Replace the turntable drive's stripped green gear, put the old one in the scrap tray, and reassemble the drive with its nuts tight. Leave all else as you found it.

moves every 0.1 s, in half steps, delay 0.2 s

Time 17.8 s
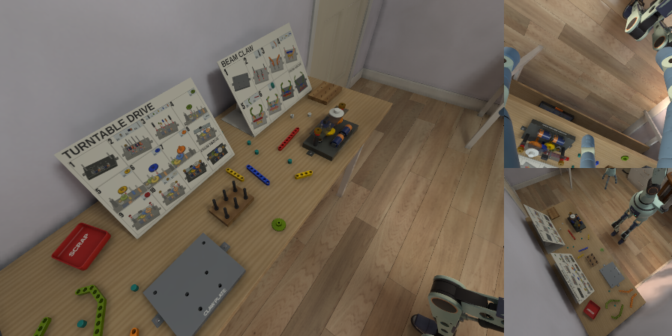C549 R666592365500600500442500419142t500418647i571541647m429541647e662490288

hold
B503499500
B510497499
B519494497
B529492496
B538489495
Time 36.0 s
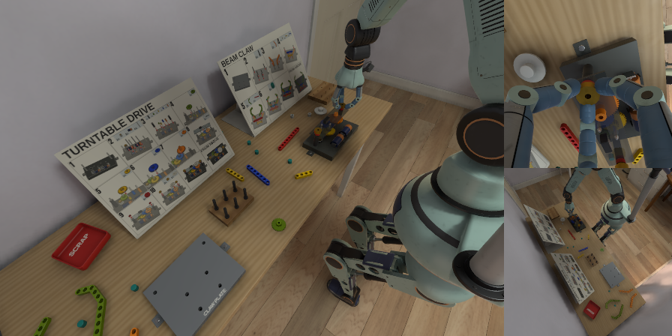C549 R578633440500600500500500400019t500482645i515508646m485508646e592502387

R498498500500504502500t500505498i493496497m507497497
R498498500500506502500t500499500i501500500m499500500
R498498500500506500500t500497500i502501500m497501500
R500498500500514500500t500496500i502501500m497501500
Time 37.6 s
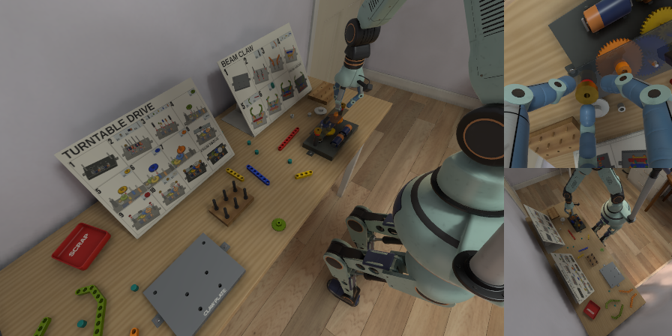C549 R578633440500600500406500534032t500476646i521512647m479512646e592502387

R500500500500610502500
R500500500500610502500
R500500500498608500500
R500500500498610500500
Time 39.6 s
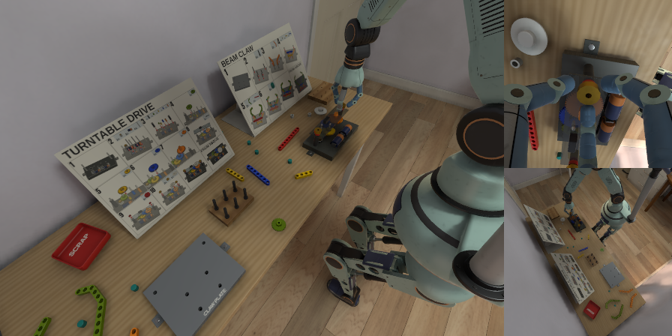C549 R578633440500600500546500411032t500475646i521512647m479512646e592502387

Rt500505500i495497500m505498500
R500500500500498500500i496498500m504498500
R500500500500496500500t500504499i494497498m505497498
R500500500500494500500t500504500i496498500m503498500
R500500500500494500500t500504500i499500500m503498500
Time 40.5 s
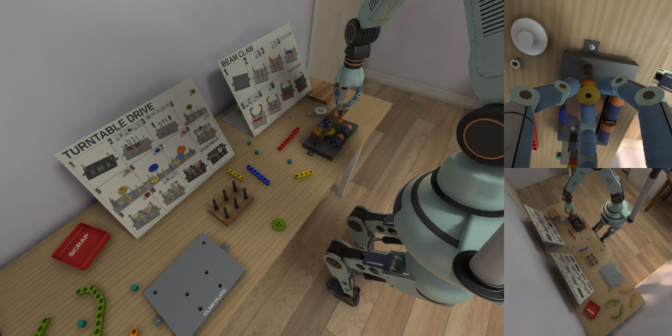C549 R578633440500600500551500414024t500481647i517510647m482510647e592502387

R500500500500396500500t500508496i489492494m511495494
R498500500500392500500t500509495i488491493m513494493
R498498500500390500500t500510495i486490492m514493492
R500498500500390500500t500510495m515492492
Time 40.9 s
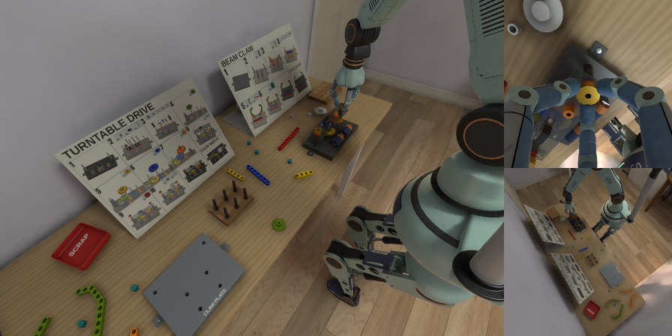C549 R578633440500600500592500461020t500482646i515510646m484509646e592502387

R500498500500390500500
R500498500500392500500
R500498500500392500500
R500498500500390500500
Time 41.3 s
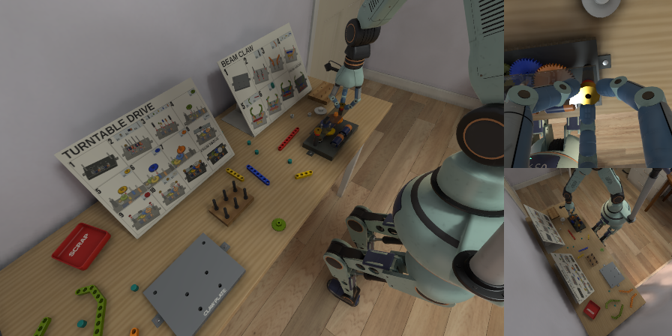C549 R578633440500600500591500541020t500482645i515510646m484509645e592502387

R500498500500390500500
R500498500500390500500
R500498500500392500500
R500498500500390500500
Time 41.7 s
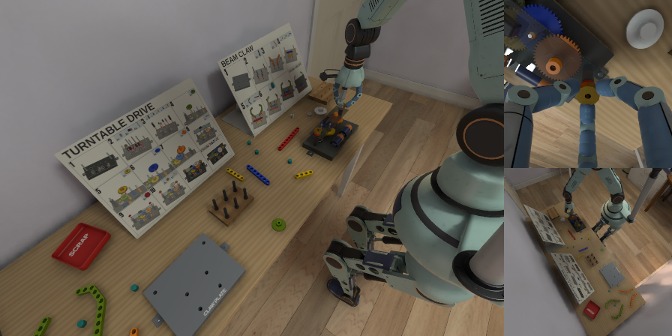C549 R578633440500600500532500595020t500482645i515509646m484509645e592502387

R500498500502390500500
R500498500502390500500
R498498500500392498500
R498498500500390498500i487490492m515494492
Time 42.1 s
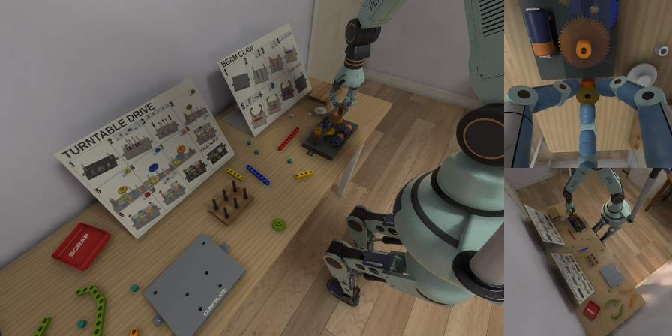C549 R578633440500600501453499588020t500482645i515509646m484508645e592502387

R500498500500392500500
R500498500500392500500
R500498500500392500500
R500498500502390500500
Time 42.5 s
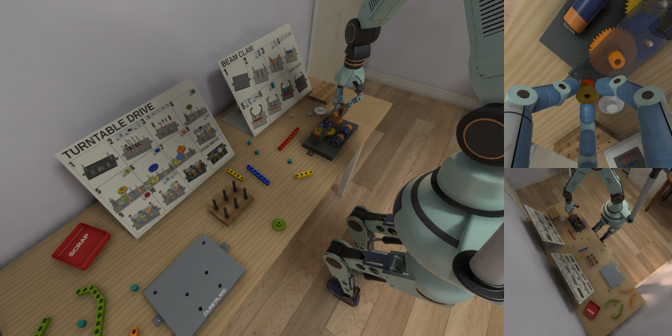C549 R578633440500600500403500526020t500481645i516508646m484509645e592502387

R500498500502390500500
R500498500500390498500
R500498500500390498500
R500498500502392500500
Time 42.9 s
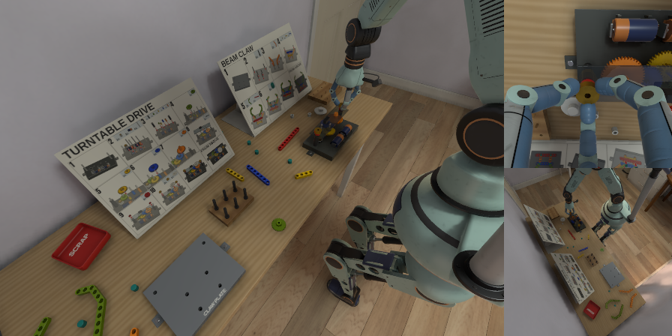C549 R578633440500600500421500438020t500482645i516508646m485509645e592502387

R500498500502392500500
R500498500500398500500
R498498500500434500500i486492492m514492492
hold
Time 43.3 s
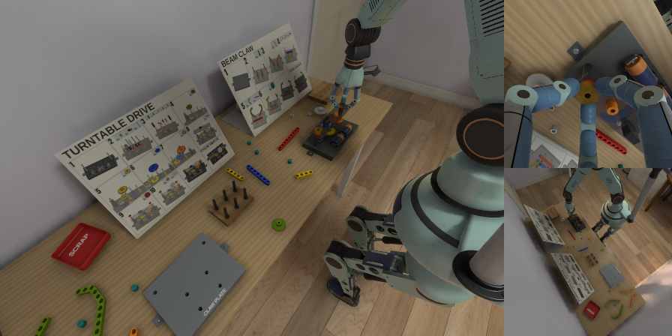C549 R578633439500600501481501402020t500482645i516508646m485509645e592502387

hold
hold
R500498500500502500500t500506498i492495497m507496497
R500498500500506500500t500499500i499500500m501500500
Rt500498500i502501500m498501500
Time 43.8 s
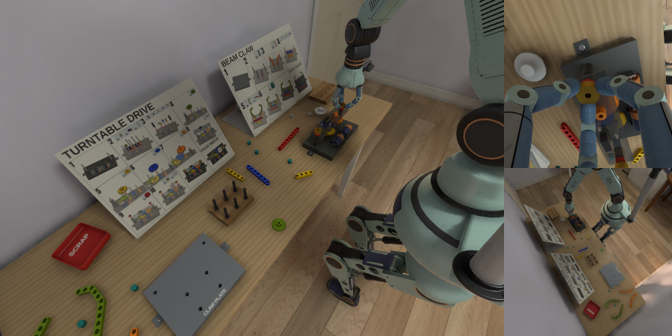C549 R578633440500600501500501400020t500482645i516509646m485509645e592502387

R500500500500512500500t500497500i503502500m497502500
R500500500500550500500
R500500500500590500500
R500500500499606502500t500499500i502501500m499501500
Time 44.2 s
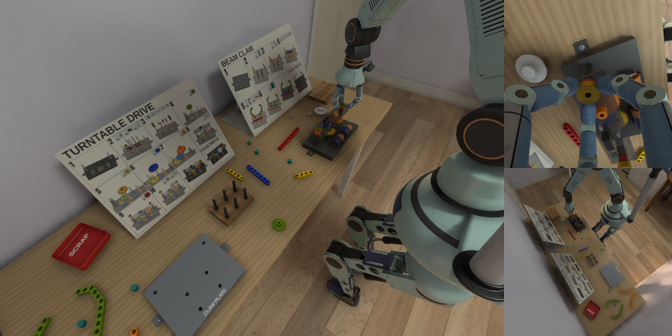C549 R578633440500600501489501401026t500479646i519510646m482510646e592502387

R500500500499608502500t500498500m498501500
R500500500500610500500t500498501i501501500m498501501
R500500500500610500500i501501500
R500500498500610500500
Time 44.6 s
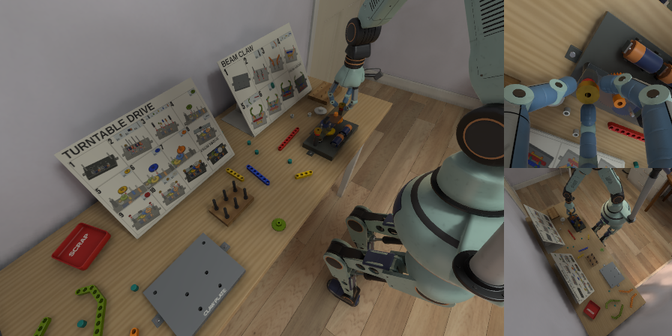C549 R578632440500600500422500437030t500477646i520511646m480512646e592502387

R500500500498608500500
R500500500498608500500
R500502500500608500500
R500500500500608500500
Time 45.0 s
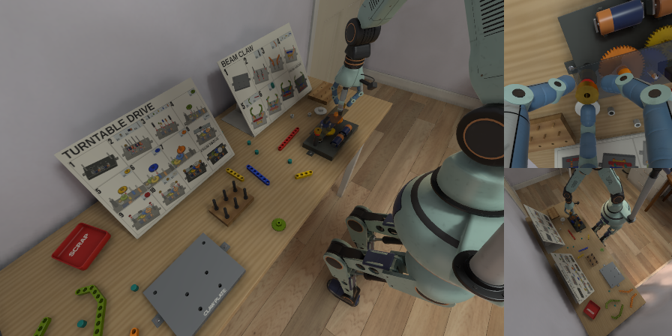C549 R578632439500600500401500515032t500476647i521512646m479512647e592502387

R500500500500610502500
R500500500500610502500
R500500500500612500500
R500500500500610500500
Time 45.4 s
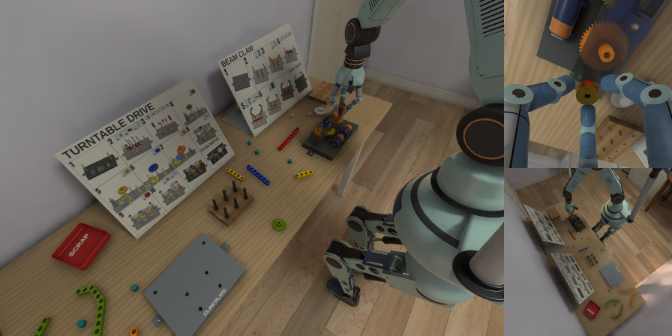C549 R578633439500600500443499582032t500476647i521512646m479512647e592502387

R500500500500608500500
R500500500500610502500
R500500500500610502500
R500500500500610500500
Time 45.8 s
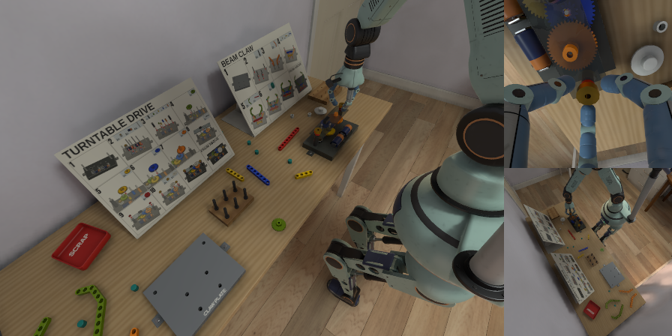C549 R578633439500600500521500598032t500476647i521512646m479512647e592502387

R500500500498610500500
R500500500500608502500
R500500500500610500500
R500500500500610500500
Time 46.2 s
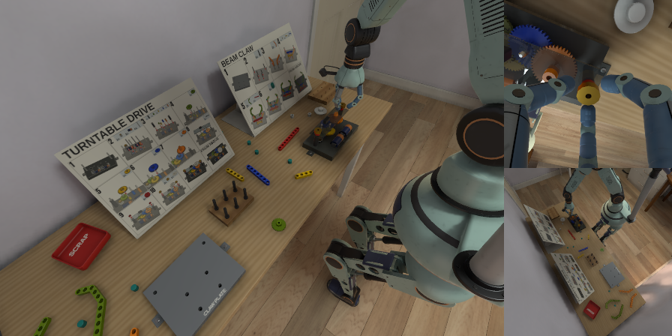C549 R578633439500600500586500550032t500476647i521512646m479512647e592502387

R500500500500608500500
R500500500500608500500
R500500500500610502500
R500500500500610502500
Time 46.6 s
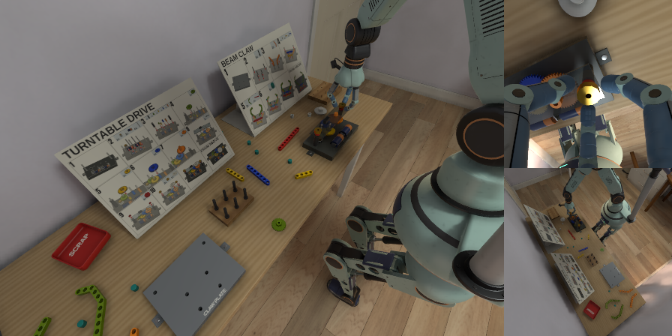C549 R578633440500600500596500471032t500476647i521512646m479512647e592502387

R500500500500602500500
R500500500500564500500
hold
hold
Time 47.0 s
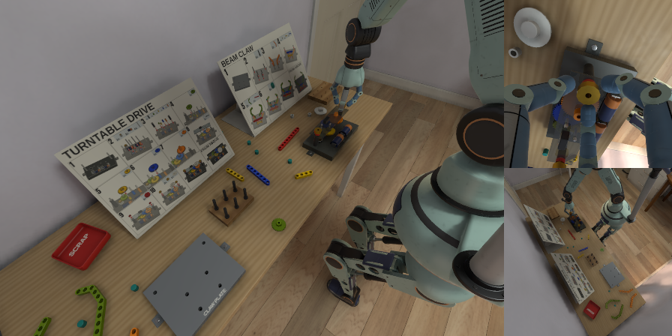C549 R578633440500600501547501412032t500476647i521512646m479512647e592502387

hold
R500500500500498500500t500511500i490495500m510494500
R500500500500496500500t500504499i496498499m504497499
R500500500500494500500t500504500i497498500m504498500
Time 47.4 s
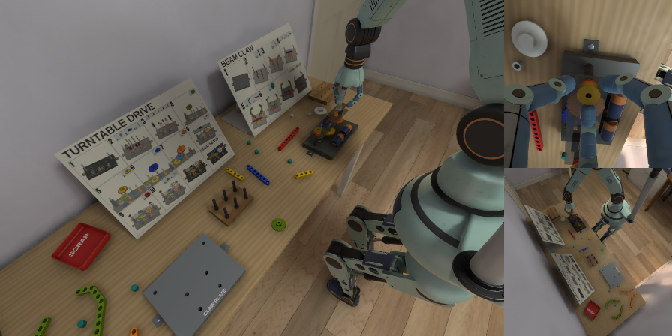C549 R578633440500600501546501411029t500478647i520511647m481511647e592502387

R500500500500494500500t500504498i496498498m504498498
R500500500500494500500t500510496i490494495m510494495
R500500500500488498500t500514494i484490492m516491491
R500500500500452498500t500514494i483489491m517490491
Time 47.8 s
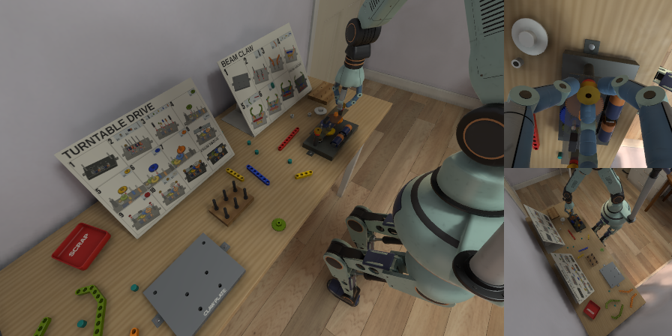C549 R578633440500600501551501414021t500482646i516510646m484509646e592502387

R500498498500412500500m517491491
R500498498500394500500i485489491
R500498500500392500500
R500498500500392500500m516492491
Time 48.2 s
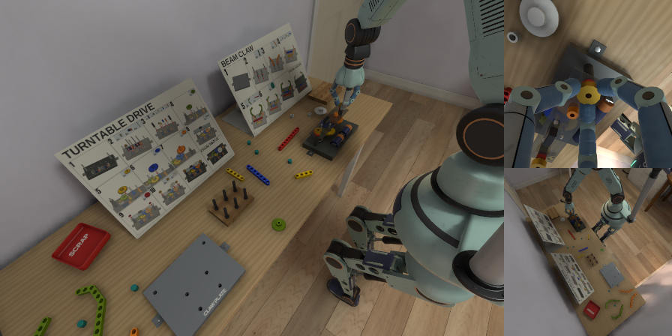C549 R578633439500600501592500461019t500483646i516510646m485508646e592502387

R500498500500390500500
R500498500500390500500
R500498500500390500500
R500498500500390500500
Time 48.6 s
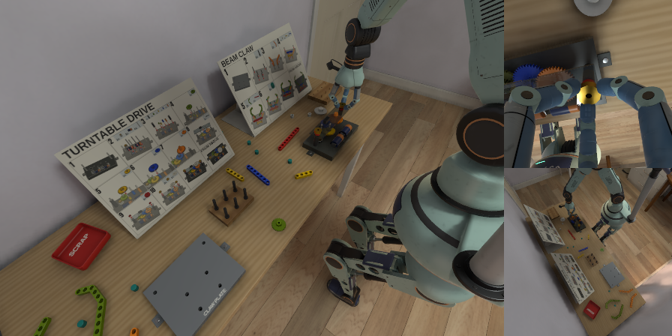C549 R578633439500600500595500531019t500483646i516510646m485509646e592502387

R500498500502392500500
R498498500502390500500
R498498500500392498500
R498500500500392498500
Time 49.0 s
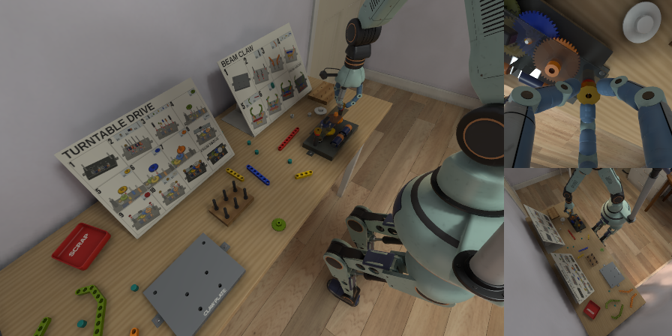C549 R578633439500600501542499591020t500483646i516510646m484509646e592502387

R498498500500392500500
R498498500500392500500i486488491m518492491
R498500500500390500500
R498498500500388500500
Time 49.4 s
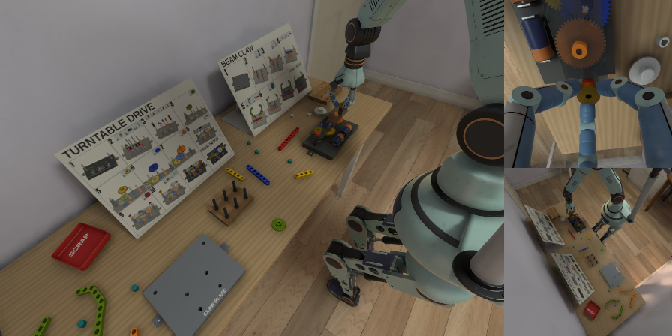C549 R578633439500600500463500593020t500483647i515510646m484508646e592502387

R498498500500390500500
R498498500502392500500
R498498499502392500500
R498500499500390500500
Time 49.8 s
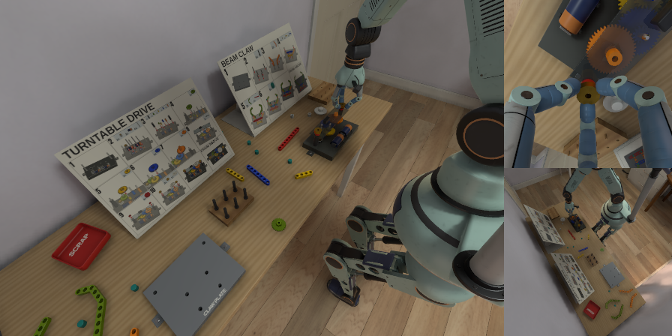C549 R578632440500600500407500536019t500482647i516509646m485508646e592502387

R498500499500390498500
R498498499500390498500
R500498498500392500500t500514493m517493491
R500500498500394500500
